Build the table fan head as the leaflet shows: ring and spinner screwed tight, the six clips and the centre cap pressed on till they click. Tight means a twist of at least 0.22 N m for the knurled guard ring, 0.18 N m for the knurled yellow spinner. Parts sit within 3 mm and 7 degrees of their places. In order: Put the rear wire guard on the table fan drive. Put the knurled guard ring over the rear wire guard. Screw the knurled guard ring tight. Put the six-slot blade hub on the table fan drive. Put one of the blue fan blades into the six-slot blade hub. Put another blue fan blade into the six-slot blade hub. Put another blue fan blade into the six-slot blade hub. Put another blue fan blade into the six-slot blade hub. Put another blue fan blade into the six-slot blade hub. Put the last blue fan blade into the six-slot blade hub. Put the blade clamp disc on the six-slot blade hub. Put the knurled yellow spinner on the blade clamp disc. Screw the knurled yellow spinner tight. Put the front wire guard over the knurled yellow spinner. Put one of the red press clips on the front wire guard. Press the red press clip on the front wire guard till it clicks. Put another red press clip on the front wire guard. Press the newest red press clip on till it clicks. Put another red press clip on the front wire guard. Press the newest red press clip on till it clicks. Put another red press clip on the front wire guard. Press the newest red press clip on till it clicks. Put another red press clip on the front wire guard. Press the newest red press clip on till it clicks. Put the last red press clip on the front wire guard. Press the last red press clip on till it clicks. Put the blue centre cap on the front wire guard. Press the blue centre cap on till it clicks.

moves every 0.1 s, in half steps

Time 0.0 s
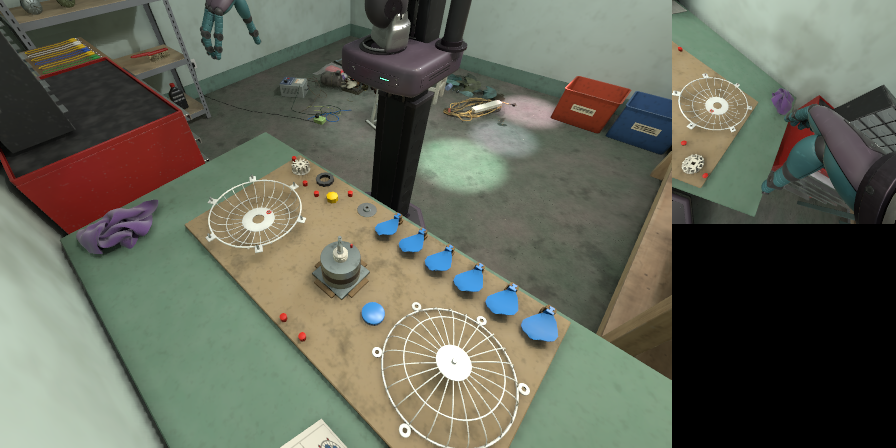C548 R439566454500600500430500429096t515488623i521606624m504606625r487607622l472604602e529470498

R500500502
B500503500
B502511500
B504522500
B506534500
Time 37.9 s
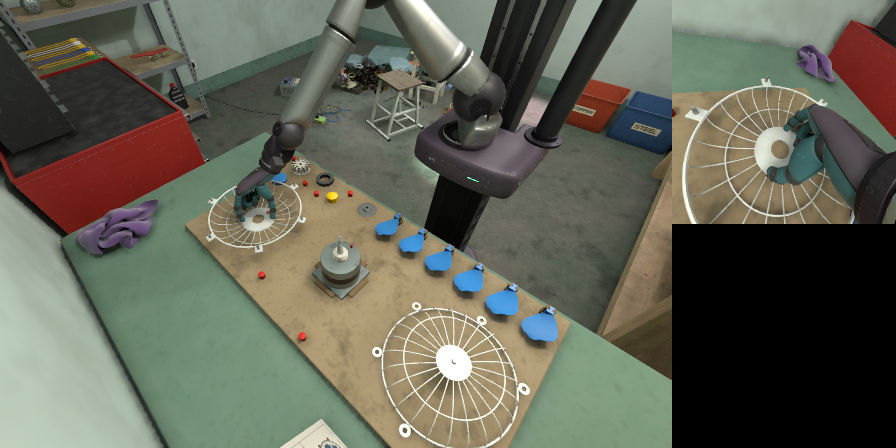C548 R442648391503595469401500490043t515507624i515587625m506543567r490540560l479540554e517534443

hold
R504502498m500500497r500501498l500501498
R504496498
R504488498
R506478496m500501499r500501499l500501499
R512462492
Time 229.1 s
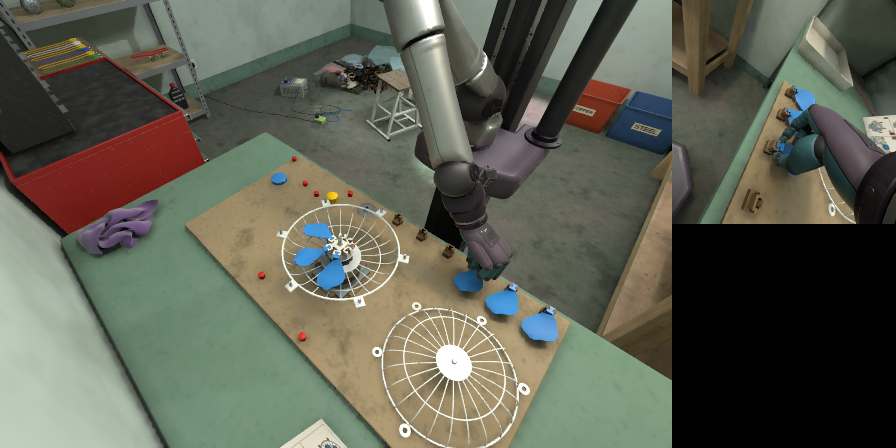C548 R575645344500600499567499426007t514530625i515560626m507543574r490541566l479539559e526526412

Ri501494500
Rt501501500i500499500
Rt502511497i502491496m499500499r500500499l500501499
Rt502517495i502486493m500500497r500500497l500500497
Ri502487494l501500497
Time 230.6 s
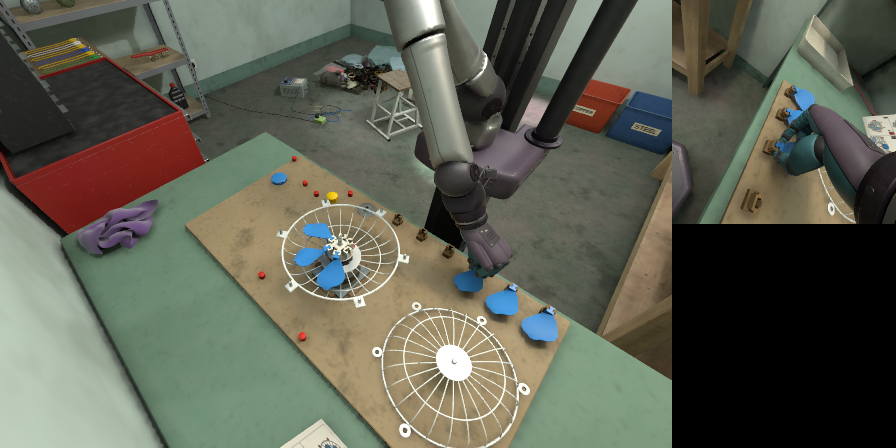C548 R575645344500600500567500425002t514533624i516555625m507544563r490542557l478541551e527526412

R502490498518500518500m500501499
R502488496516500516500r499501499
R502490498508500508500
R498492506490500490500
R496492510474500474500
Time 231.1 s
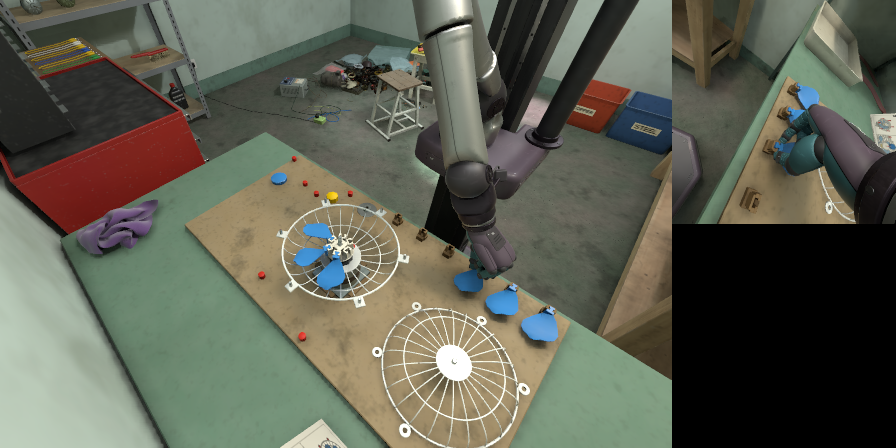C548 R575645344496600505567506426003t514532624i516555625m507545563r490543556l478542551e536520407

R496492512467500467500e356600598
R498490510474500476500
R502492506490500492500
R504492500512498512500
R506494496528498528500e627404420
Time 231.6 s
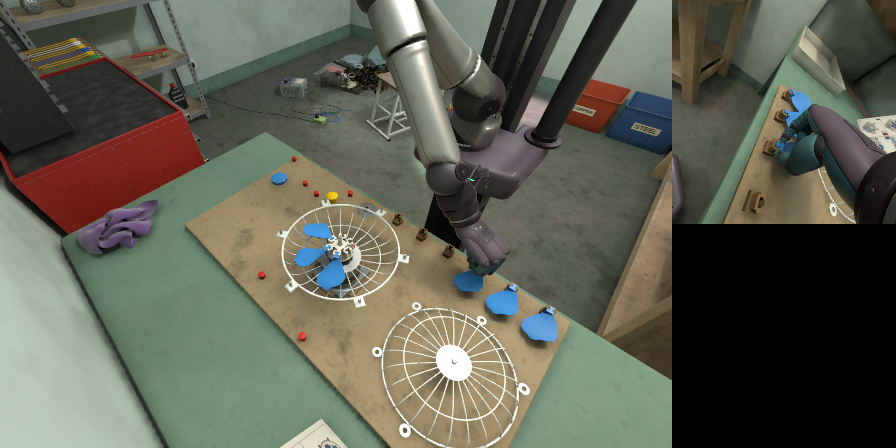C548 R575644344506600494566491426002t514533623i516556625m507545563r490543556l478542551e520531417

R506492492531500533500
R504490494522500524500
R500490500504500506500
R498492506486500486500
R496492512470500470500
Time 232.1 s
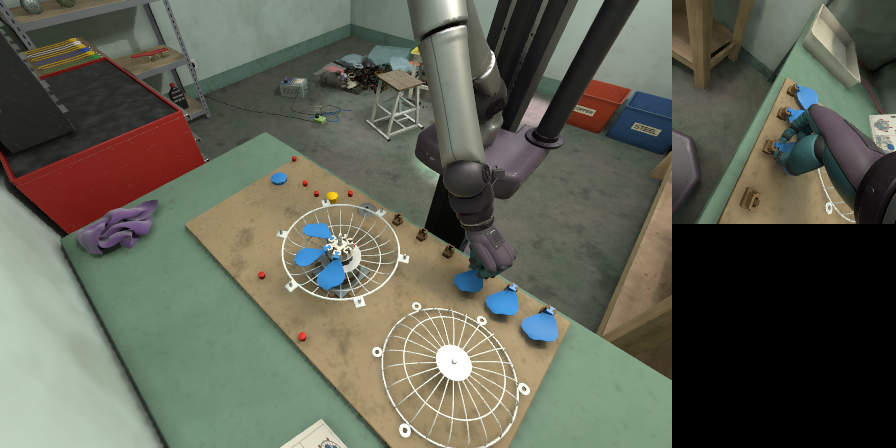C548 R575644344497600503567504426003t514533624i516555625m507545563r490543556l478542551e534521408

R496492512468500469500
hold
R502492504496500498500t506529487
R506494498518500518500
R508492494533500533500e645394410
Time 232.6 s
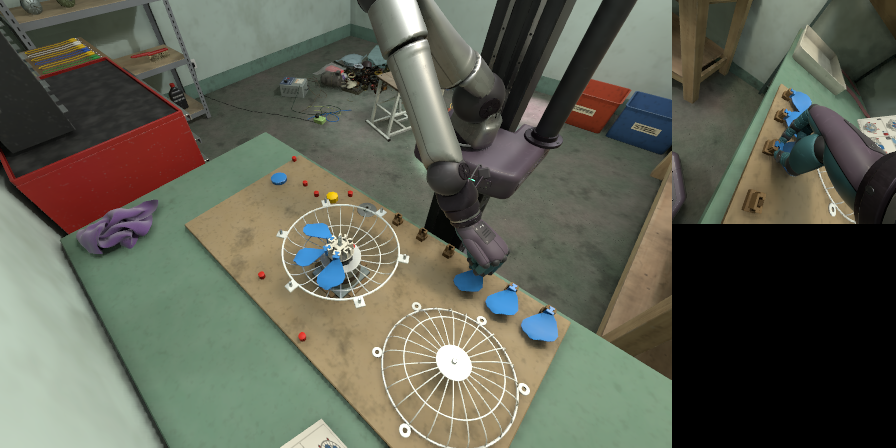C548 R575644344505600495567492426002t514533623i516556625m507545563r490543556l478542551e520530416

R506490492530500530500e641406422
Re587448459
R500492502498500498500
R498492508480500480500
R496492512468500469500
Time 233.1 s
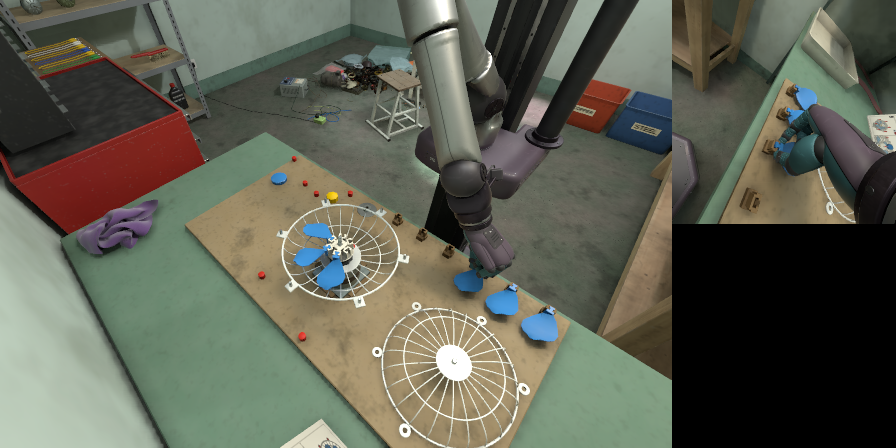C548 R575644344499600502567502426003t514533624i516555625m507545563r490543556l478542551e531523410

R498492510470500474500
R500492508
R504492502506500506500e522480488
R506494496528500526500e609410428
R506492492535500535500
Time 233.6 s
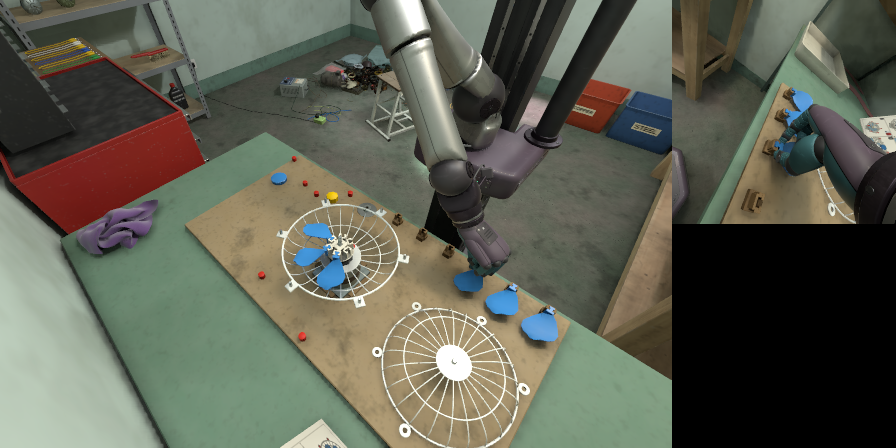C548 R575644344501600500567500426002t514533624i516555625m507545563r490543556l478542551e521530415

R506490494526500526500
R502492500506500506500
R498492508484500484500
R496492512469500467500t506531486i506472485
R496490512468502471500
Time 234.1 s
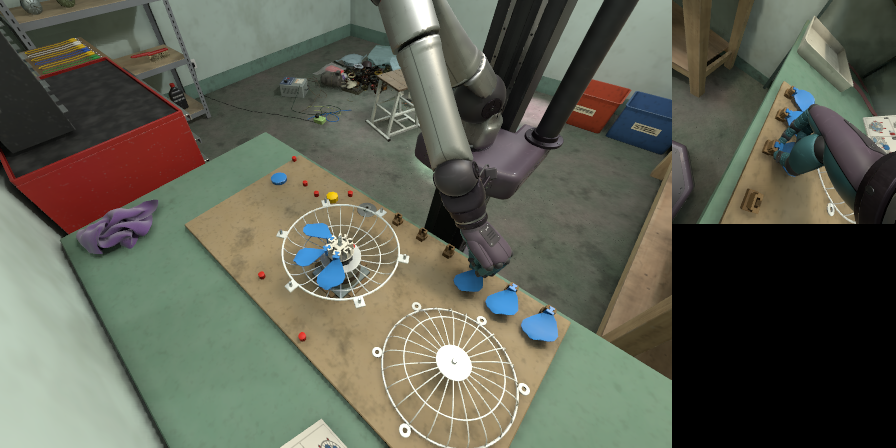C548 R575644344504600497567495426002t514533624i516555625m507545563r490543556l478542551e524527414

hold
R504492502506500506500
R508494494528498526500t506529487i506470483e607410424
R508492492535498535500e635394408
R506490494
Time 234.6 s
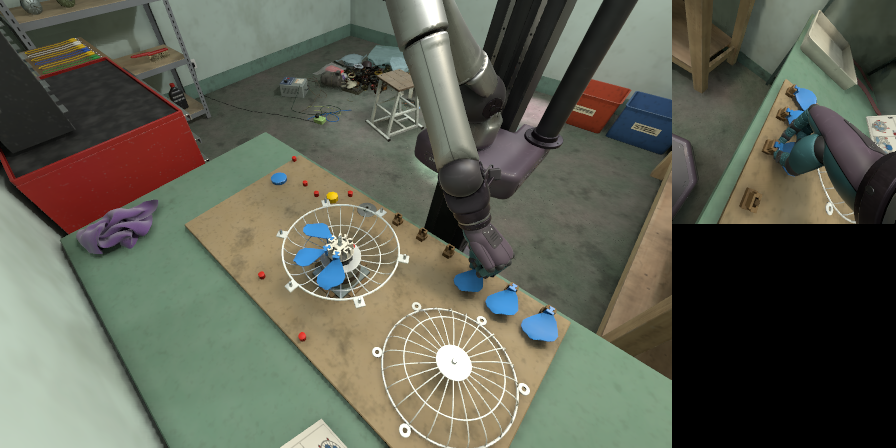C548 R575644344495600505567507426003t515533624i517555625m507545563r490543556l478542551e527525411

R502492502504502506500
R498492508480502482500
R496492512467500467500
R498490512470500472500
R500492508484500486500
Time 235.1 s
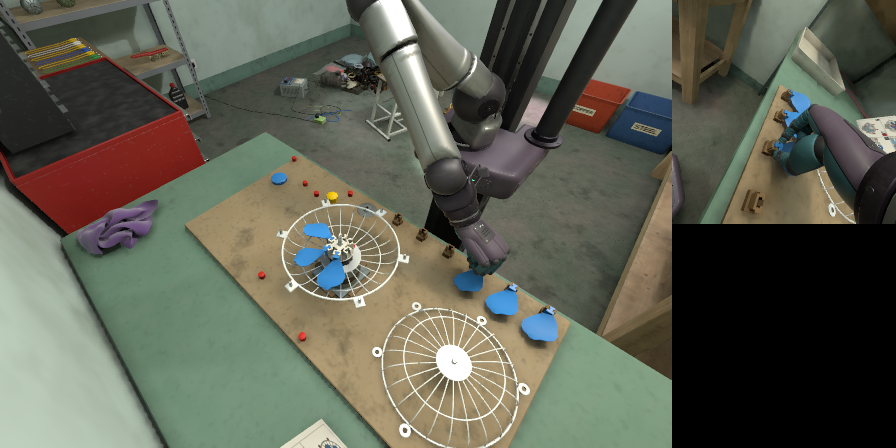C548 R575644344508599492566489426002t515533624i517555625m507545563r490543556l478542551e516534420

R504492502504500504500
R506492498516500516500
R506490498516500516500
R504490500510500510500
hold
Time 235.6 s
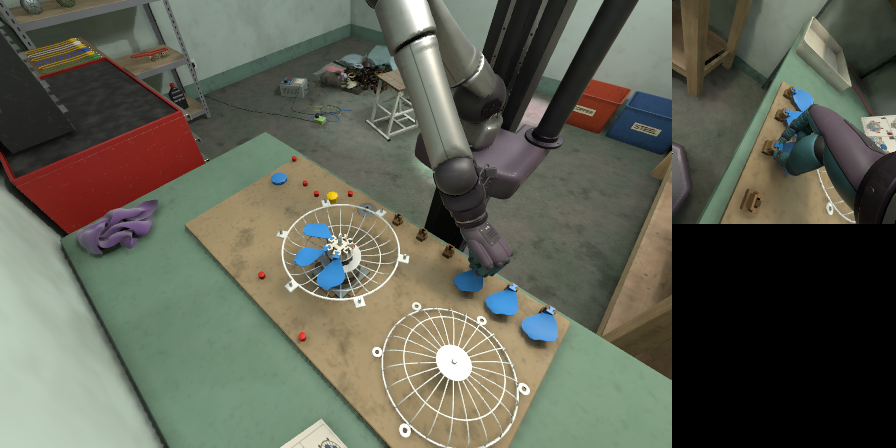C548 R575644344501600499567499426002t515533624i517555625m507545563r490543556l478542551e523528415

hold
R502492502502500502500
R502492500510500510500
R504492498518500518500
R504490496518500518500
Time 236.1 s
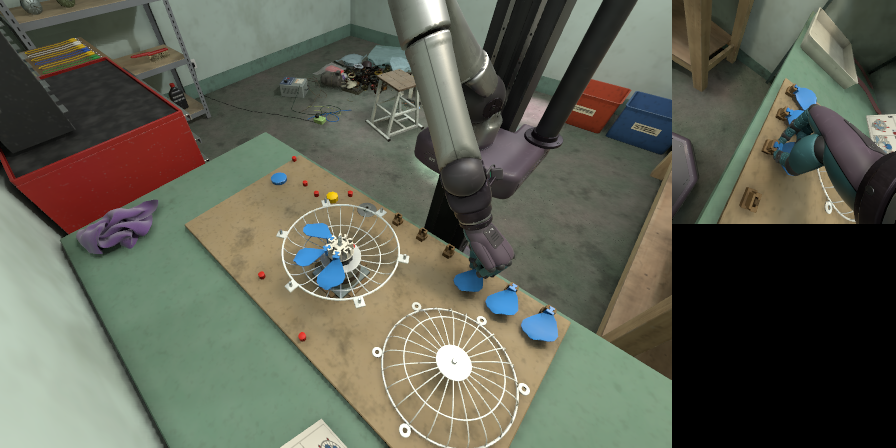C548 R575644344495600505567507426003t515533624i517555625m507545563r490543556l478542551e528525411

R502490500508500508500
R498492506488500488500e455528535
R496492512469500467500e377592590
R496490512467500465500e370606600
Re415576571
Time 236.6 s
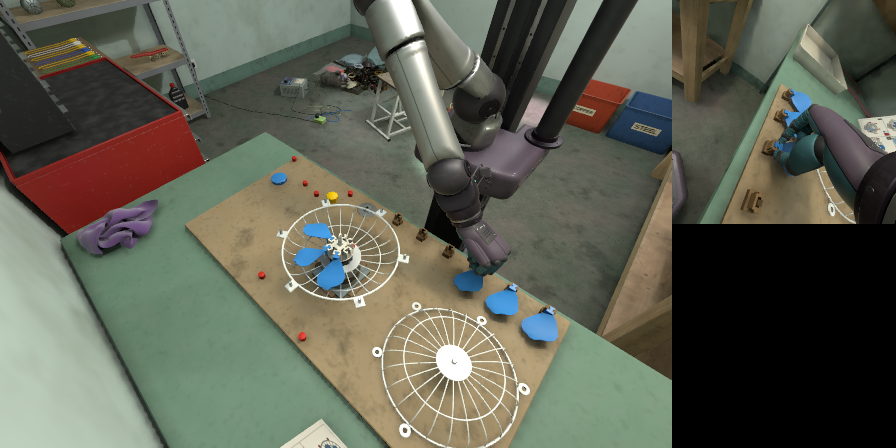C548 R575644344507600494567491426002t515533624i517555625m507545563r490543556l478542551e519532418

R504492502502500504500
R508494496528500526500e603412430
R508492492533500535500e633394412
R506490494526500526500e603428440
R502490502502500504500t507530486i506472484e516486496
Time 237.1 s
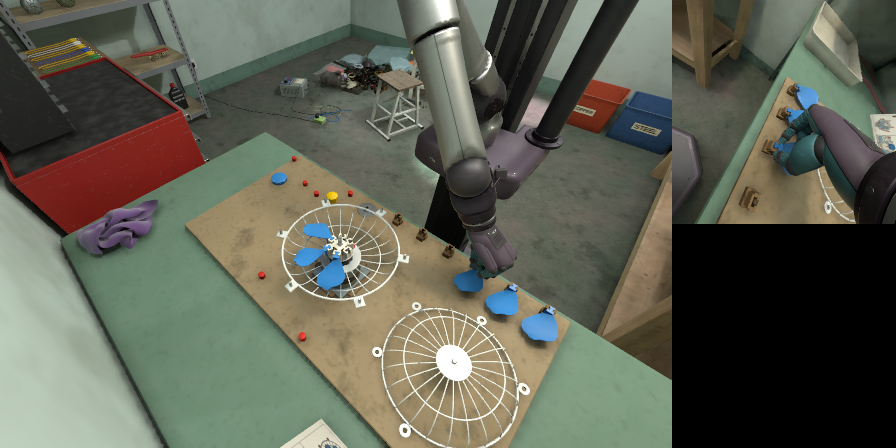C548 R575644343493599507567510426003t515532624i517555625m507545563r490543556l478542551e531523409

R498492510478500480500e419556561
R496490512467500465500e374600598
R496490510470502472500
R500492506486500488500
R504492500506500508500
